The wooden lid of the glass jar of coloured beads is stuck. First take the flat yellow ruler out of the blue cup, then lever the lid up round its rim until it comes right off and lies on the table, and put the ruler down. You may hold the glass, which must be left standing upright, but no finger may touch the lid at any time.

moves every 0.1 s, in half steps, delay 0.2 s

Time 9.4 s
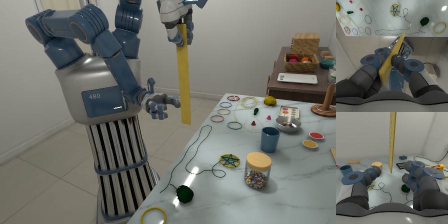C527 R494579412570500428428500430042t500467616i515532617m485532617e434507429 L507520398514596525453528416000t500508615i515490620m485490620e481447457

R535494470t500505500i500496500m500496500
R534496469t500505500i500496500m500496500e503504503
R529498472t500505500i500496500m500496500e503504503 Lm500525480
R520500477t500505500i500496500m500496500e503504503
R513500485t500505500i500496500m500496500
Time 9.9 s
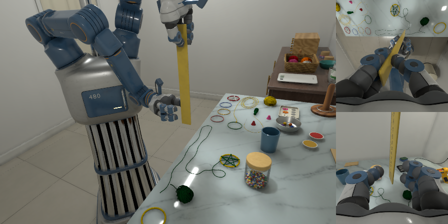C527 R502578404570500428428500430031t500474616i515527617m485527617e434508430 L507520398514596525453528416000t500508615i515490620m485490620e481447457

R506500494t500505500i500496500m500496500
Rt500505500i500496500m500496500
Rt500505500i500496500m500496500
Rt500505500i500496500m500496500
Rt500505500i500495500m500495500
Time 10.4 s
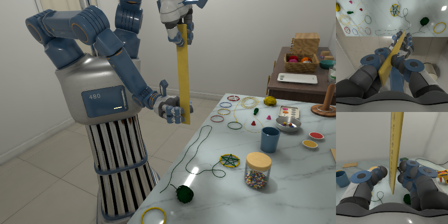C527 R506578401570500428428500430019t500480616i515522617m485522617e435508430 L507520398514596525453528416000t500508615i515490620m485490620e481447457

Rt500506500i500495500m500495500
Rt500506500i500495500m500495500
Rt500506500i500495500m500495500
Ri500494503m500494503
Ri500494502m500494502
